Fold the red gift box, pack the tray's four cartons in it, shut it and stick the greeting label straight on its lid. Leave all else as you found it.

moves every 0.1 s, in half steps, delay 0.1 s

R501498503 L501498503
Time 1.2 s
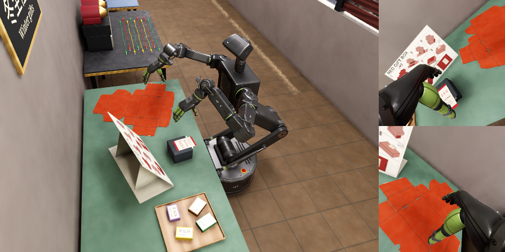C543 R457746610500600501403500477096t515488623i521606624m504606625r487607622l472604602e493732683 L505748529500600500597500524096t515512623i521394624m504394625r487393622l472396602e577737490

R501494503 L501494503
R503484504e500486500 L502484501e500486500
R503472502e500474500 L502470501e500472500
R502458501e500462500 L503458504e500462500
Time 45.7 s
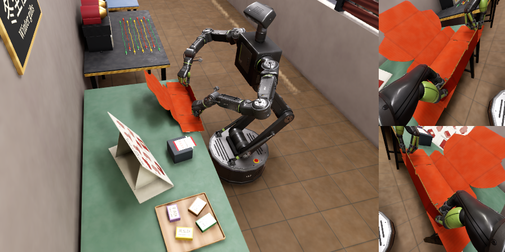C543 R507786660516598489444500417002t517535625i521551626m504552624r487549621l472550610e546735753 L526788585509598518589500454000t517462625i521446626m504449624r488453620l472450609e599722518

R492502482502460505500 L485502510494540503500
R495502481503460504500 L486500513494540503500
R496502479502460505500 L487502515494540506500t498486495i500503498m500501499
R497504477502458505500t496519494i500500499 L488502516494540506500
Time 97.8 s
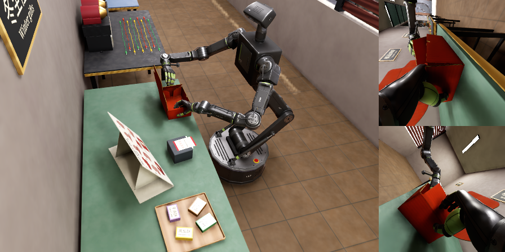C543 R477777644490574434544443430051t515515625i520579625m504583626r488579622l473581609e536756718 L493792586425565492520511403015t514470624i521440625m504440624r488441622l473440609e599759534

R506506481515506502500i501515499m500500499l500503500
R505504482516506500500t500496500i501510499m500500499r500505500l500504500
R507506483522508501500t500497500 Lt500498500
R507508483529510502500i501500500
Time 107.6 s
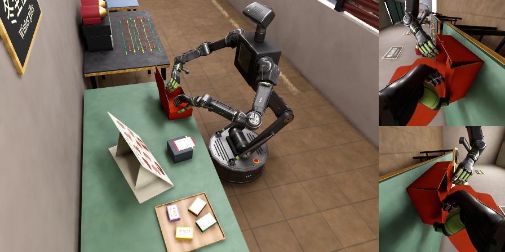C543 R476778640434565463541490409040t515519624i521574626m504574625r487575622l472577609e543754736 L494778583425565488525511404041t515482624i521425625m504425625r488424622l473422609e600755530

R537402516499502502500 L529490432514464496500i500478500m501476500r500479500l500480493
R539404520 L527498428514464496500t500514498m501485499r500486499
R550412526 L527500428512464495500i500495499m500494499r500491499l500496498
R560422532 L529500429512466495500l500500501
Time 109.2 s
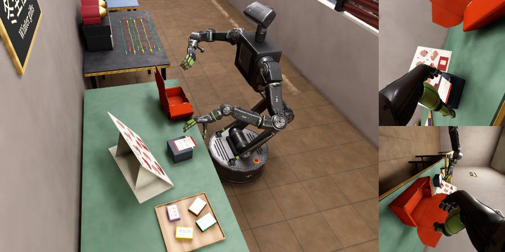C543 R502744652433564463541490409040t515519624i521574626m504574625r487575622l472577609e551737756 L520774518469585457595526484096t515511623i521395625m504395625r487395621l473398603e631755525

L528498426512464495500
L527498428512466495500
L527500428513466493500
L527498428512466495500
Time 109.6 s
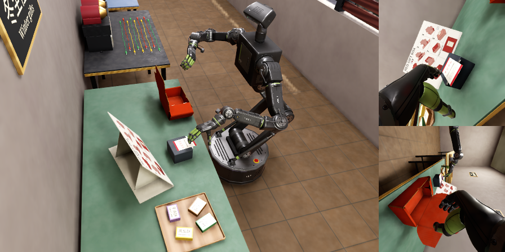C543 R502744652433564463541490409040t515519624i521574626m504574625r487575622l472577609e551737756 L526775503483590459597523512096t515511623i521395625m504395625r487395621l473398603e631754525

L526498425512464495500
L526498425512464495500
L527498428512466495500
L527498428510466494500
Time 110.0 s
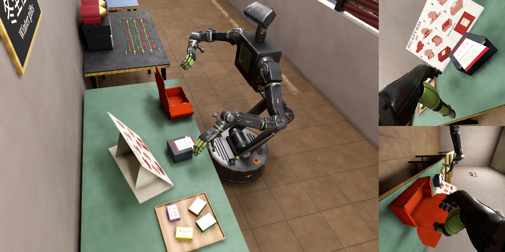C543 R502744652433564463541490409040t515519624i521574626m504574625r487575622l472577609e551737756 L532775486497594465590517539096t515511623i521395625m504395625r487395621l473398603e628753524

L528498426510466494500
L528498426512464495500
L528498426512464495500
L527498428512466495500
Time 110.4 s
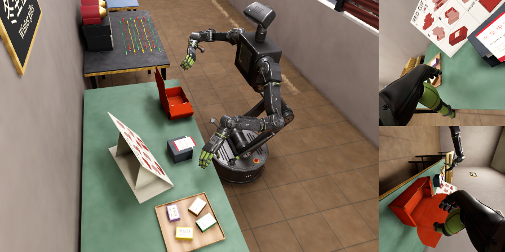C543 R502744652433564463541490409040t515519624i521574626m504574625r487575622l472577609e551737756 L538775473507596473579511560096t515511623i521395625m504395625r487395621l473398603e623751523

L526498425512466495500
L525498427510466494500
L519498451506476497500
L510496483
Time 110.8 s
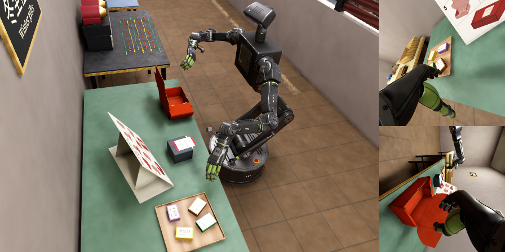C543 R502744652433564463541490409040t515519624i521574626m504574625r487575622l472577609e551737756 L544776455517598487560500580096t515511623i521395625m504395625r487395621l473398603e612746521

hold
hold
hold
hold
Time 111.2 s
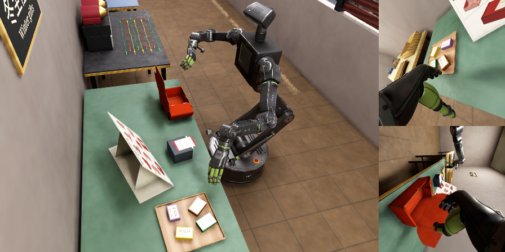C543 R502744652433564463541490409040t515519624i521574626m504574625r487575622l472577609e551737756 L545775454517598488558500581096t515511623i521395625m504395625r487395621l473398603e612746521

hold
R502498505 L500496504
hold
hold
hold
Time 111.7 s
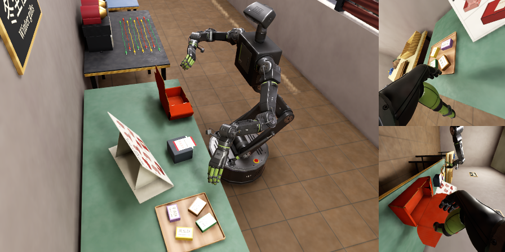C543 R502744652433564463541490409040t515519624i521574626m504574625r487575622l472577609e551737756 L545775455517598487558500581096t515511623i521395625m504395625r487395621l473398603e612746521

hold
B505504500
B515512499
B527522499
B537530498
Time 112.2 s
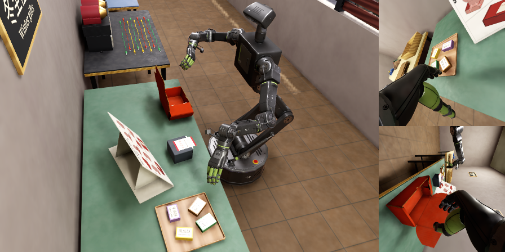C543 R500743650432564463541490409040t515519624i521574626m504574625r487575622l472577609e549737754 L542774452516598487558501581096t515511623i521395625m504395625r487395621l473398603e610746519

B543535498
B545537498
B543535499
B537530499
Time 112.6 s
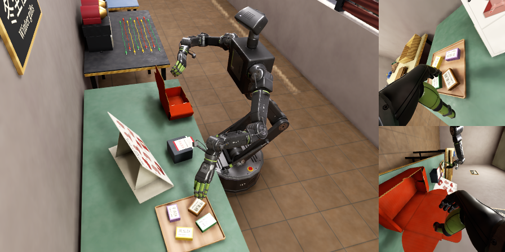C543 R483744627433564464540490409040t515519624i521574626m504574625r487575622l472577609e533737731 L524776429517598488559500581096t515511623i521395625m504395625r487395621l473398603e592746496

B528523499
B516514499
hold
hold
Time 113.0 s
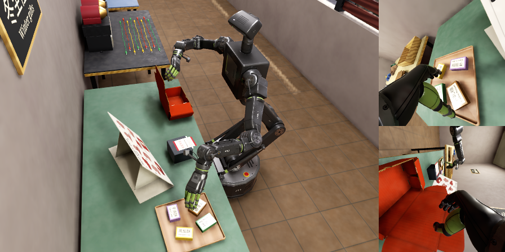C543 R476744619433564464540491409040t515519624i521574626m504574625r487575622l472577609e527736724 L517776421517598487559500581096t515511623i521395625m504395625r487395621l473398603e587746487

hold
hold
hold
hold
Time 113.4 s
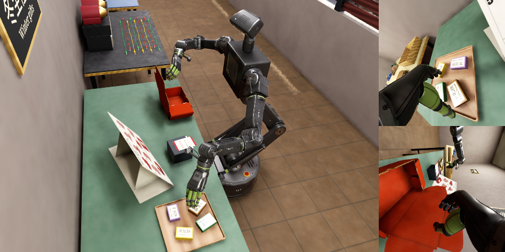C543 R477744620432564464540490409040t515519624i521574626m504574625r487575622l472577609e527737723 L518775422517598487559500581096t515511623i521395625m504395625r487395621l473398603e586746488

hold
hold
hold
hold
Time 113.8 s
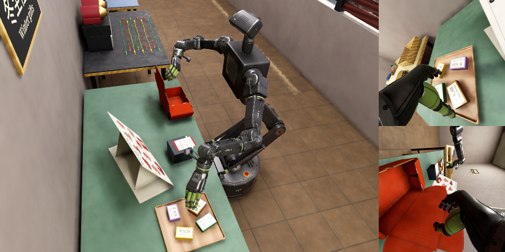C543 R477743620432564464540490409040t515519624i521574626m504574625r487575622l472577609e527737723 L518775422517598487559500581096t515511623i521395625m504395625r487395621l473398603e586746488

R505528503508500486500t500505500i500496500m500495500r500495500l500495500 L500484537500514504500t500487501i500512501m500510500r500510500l500508504
R510558503516502472500 L498472572499530511500t500484501i500514501m500513500r500512500l500510505
R514568503517502466500t500502500i500499500m500501500 L499464587499536513500t500487500i500512500m500512500r500512500l500510504
R513568505518502464500t500506499i500497499m500499500 L501462588499536513500t500497500i500501500m500502500l500504502
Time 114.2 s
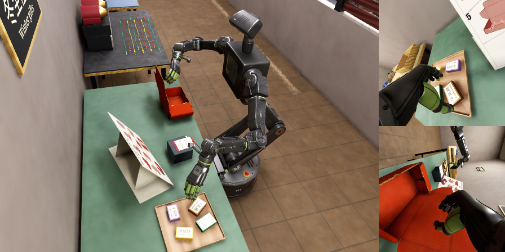C543 R478752620441575469538492408033t515523624i521570626m504570625r487570622l472573609e526738722 L517772431510598484570504572075t515498624i521408626m504406625r488405621l473406607e593747488

R513568505520502465500t500499500i500499500m500500501 L499464587500536512500t500494500i500502500m500503500r500508500l500504501
R511570504520504465500t500503500i500497500m500498500 L498464586500536512500t500496500i500504500m500505500r500505500l500503501
R511570504520504465500t500505499i500496499m500498499 L498464586499536513500i500503500
R511570504520502465500t500499500i500501500m500499500 L500464585499536513500i500503500m500504500r500501500
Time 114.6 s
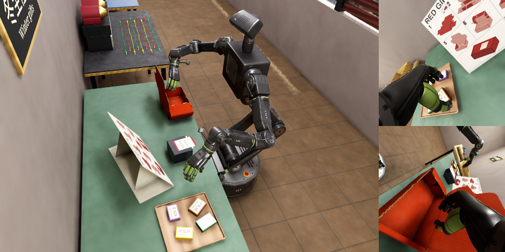C543 R482770621466593484534496406027t515527624i521567625m504570625r487570622l473572609e521743715 L516764451495598482587513548064t515492624i521413626m504412625r488413622l473412609e606750489

R512570502517502466500t500498500 L499464587500536512500t500495500i500501500m500501500
R512566502516502468500 L498462586500536512500t500499500i500502500m500501500
R508540502511502481500 L498464586499536513500t500501500m500501500
R503512502504500493500 L498464584499536513500
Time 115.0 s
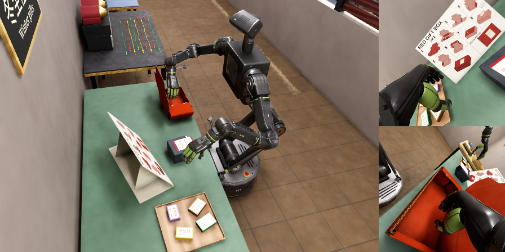C543 R484783622487599495533500405030t515525624i521569625m504570626r487570622l473572609e518746709 L514757469482597485595521523061t515490624i521414626m504414625r488414622l473412609e610753491

L500464585499536513500
L498464584499536513500e499516511
R501498503 L498468586500536512500
L497472583500536512500
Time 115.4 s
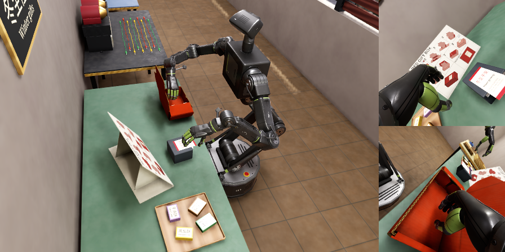C543 R485783622487599495533500406030t515525624i521570625m504570626r487570622l473572609e518746709 L513750488470595491595530497062t515492624i521415626m504414625r488414622l473412609e611756493

L497484583499536513500
L498494581499536513500
L497508583500536512500
L497518583500534512500
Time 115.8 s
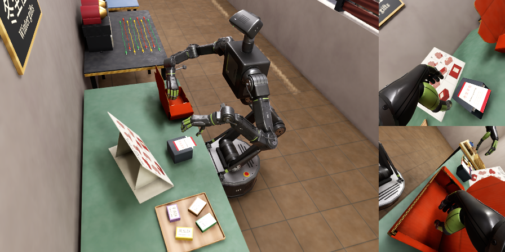C543 R485784622487599495533500406030t515525624i521570625m504570626r487570622l473572609e518746709 L512749505460592499588538472062t515492624i521415626m504414625r488414622l473412609e611759496

L497524583499534513500
L497528583499536513500
L495530582499536513500
L495532582499536513500
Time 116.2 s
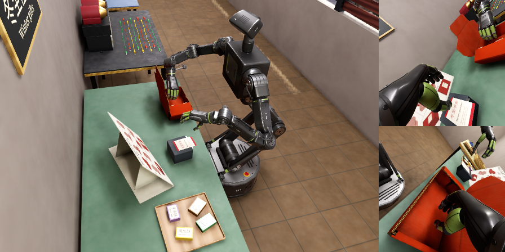C543 R485784622487599495533500406030t515525624i521570625m504570626r487570622l473572609e518746709 L510755523453588510574545450062t515492624i521415626m504414625r488414622l473412609e611766501

L495532582499536513500e489530528
L497530583499536513500e484530528
L495530582498536512500e481526526
L496530580499534511500
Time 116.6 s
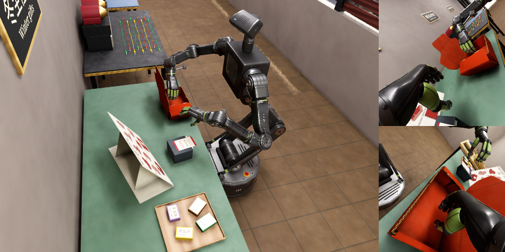C543 R485784622487599495533500406030t515525624i521570625m504570626r487570622l473572609e518746709 L509762541449583523554551432062t515492624i521415626m504414625r488414622l473412609e607772507

L495530582500534512500
L495530582499536513500
L495530582499536513500
L495530582498536512500
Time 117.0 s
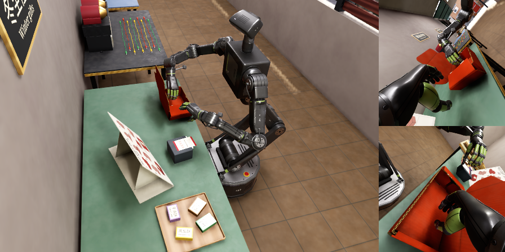C543 R485784622487599495533500406030t515525624i521570625m504570626r487570622l473572609e518746709 L507768557450579534532554422062t515492624i521415626m504414625r488414622l473412609e603775511

L494530579498536512500
L494528575500534512500
L499516547501520507500
L502504517
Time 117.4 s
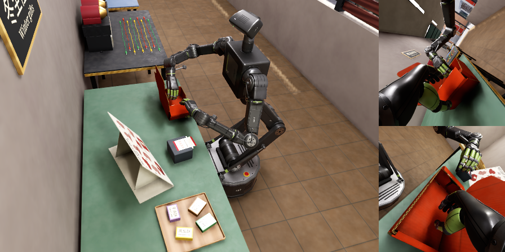C543 R484784622487599495533500406030t515525624i521570625m504570626r487570622l473572609e518746709 L506775574453576546508555417062t515492624i521415626m504414625r488414622l473412609e595779517

hold
L504498497500500500500
L501498498
hold
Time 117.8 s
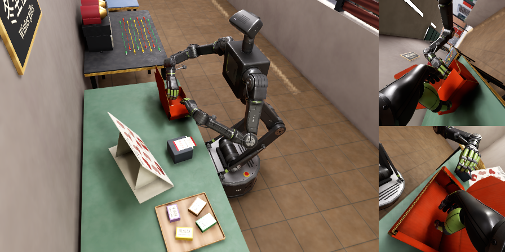C543 R485784622487599495533500406030t515525624i521570625m504570626r487570622l473572609e518746709 L506775574453576546507555417062t515492624i521415626m504414625r488414622l473412609e593779518

hold
R501498498
hold
hold
hold
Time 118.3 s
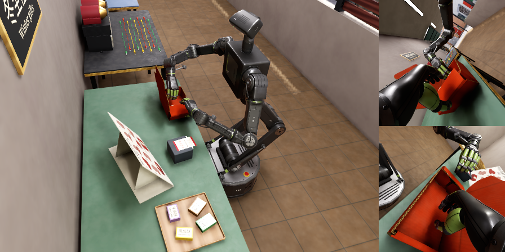C543 R484784622487599495533500406030t515525624i521570625m504570626r487570622l473572609e518746709 L506775574453576546507555417062t515492624i521415626m504414625r488414622l473412609e593779518

R502518501 L501504503
R501538503 L501512507
R501548503502500501500 L500514509
R499544502 L498512508
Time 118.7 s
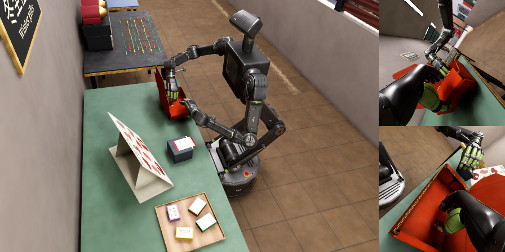C543 R484790622487599496533500406030t515525624i521570625m504570626r487570622l473572609e519749708 L506777576453576546507555417062t515492624i521415626m504414625r488414622l473412609e594780519

R499534502 L499512506
R503524499 L499514506
R503518499 L499514506
R503520502 L499512511
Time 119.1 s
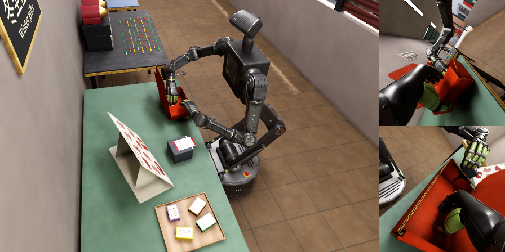C543 R484795622487599495533500406029t515525624i520568625m504570626r487570622l473572609e520751708 L505780577453576546506555417062t515492624i521415626m504414625r488414622l473412609e594781520

R503520504i501502501 L494506519497498498500
L488500530491496495500
Ri501504502 L485496535491496492500
R502520505 L484498537491496492500e467506518
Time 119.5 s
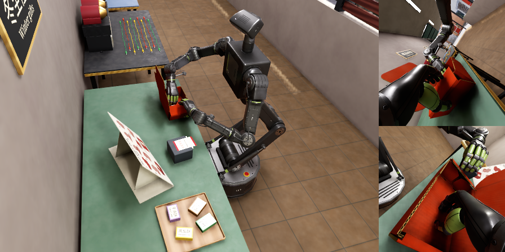C543 R484795622486599494533499405029t515524624i521567624m504570626r487570622l473572609e521751708 L504781581454578542509551415062t515492624i521415626m504414625r488414622l473412609e592781521

Ri501505502 L486498538490496494500
Rt500500501i501506502 L487496536488496493500
L486500520485496489500
Ri501507502 L485504506482494487500
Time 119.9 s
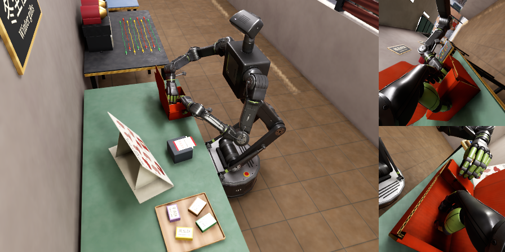C543 R484795622487599494533499405029t515525624i521567625m504570626r487570622l473572609e521751708 L501781588458584534515543411063t515493624i521415626m504414625r488414622l473412609e584782525

Ri501507502 L486504501478492485500t501499500
Ri501508502 L484502500478492485500
Rt499498500 L485504498478492485500
L487506499479494488500t500498500
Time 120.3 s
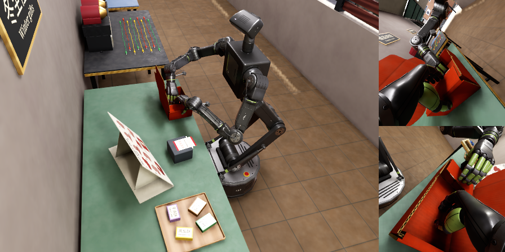C543 R484795622486599494533499405028t515525625i521567625m504570626r487570622l473572609e521751708 L498783588467593516525525406062t516492624i521415626m504414625r488414622l473412609e573779525

Ri501509503 L491502500486496492500t499499500
Lt499500500
Rt500499500i501510502
hold
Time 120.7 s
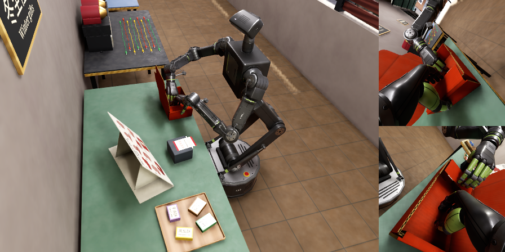C543 R484795622487599494533498406030t515524625i521567626m504570626r487570622l473572609e521751708 L497783587470595510528518406062t515492624i521415626m504414625r488414622l473412609e570777526

Rt500501500i501511502
Ri501511502
L499502497
Ri501512502
hold
Ri501512501
hold
Ri501513501
L498502499497500498500t500495500m500501500r500503500l500503500
